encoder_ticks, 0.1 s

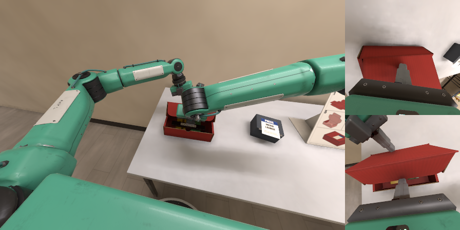R joints 111 16 -106 121 -108 78 -73, 503 13 146, 50 2 -87, 3 -100 -1, 0. L joints 88 26 -87 81 111 -80 51, 632 41 118, -20 -38 -90, 1 -92 39, 0. Torso joints 508. Base. Camera 134 17 541, 68 15 -72, 21 -98 0
3309,2231,839,3423,820,2930,1213,0,3053,2347,1053,2964,3313,1137,2627,0,508,0,0,2048

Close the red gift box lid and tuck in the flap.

3283,2224,817,3423,783,2922,1231,0,3049,2354,1045,2989,3289,1157,2644,0,508,0,0,2048
